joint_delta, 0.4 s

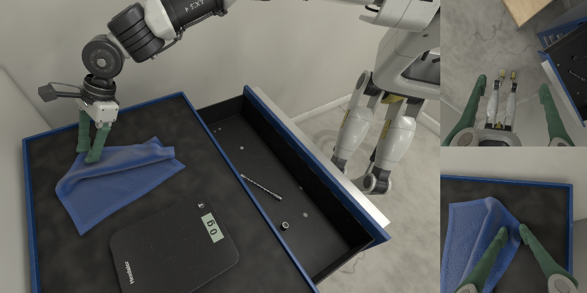R joints -45 121 4 36 -4 37 -36, 600 -937 182, 45 -24 -86, -47 -88 0, 28. L joints 145 -5 -100 78 -84 34 173, 514 -36 331, -8 0 -100, 0 -100 0, 124. Torso joints 451. Camera 837 -551 668, -59 -12 -80, -27 96 6

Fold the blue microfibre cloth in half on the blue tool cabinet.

R500505499510496495503481 L501498499497499501499500
